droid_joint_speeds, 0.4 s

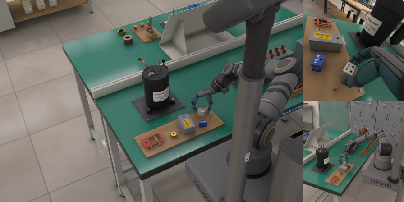R joints 71 75 58 92 -21 48 -59, 456 -72 24, -27 28 -92, 71 71 1, 42, tips 13 12 105, 20 67 105, 6 67 106. Torso joints 582. Base. Camera -506 585 1099, 69 -30 -66, -45 -89 -7

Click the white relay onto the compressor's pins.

[0.10, -0.50, -0.08, 0.74, -0.32, -1.00, 0.05, 0.48, 0.000, 0.000, 0.000, 0.000, 0.000, 0.000, 0.000, 0.000, 0.000, 0.000, 0.000, 0.000, 0.000]
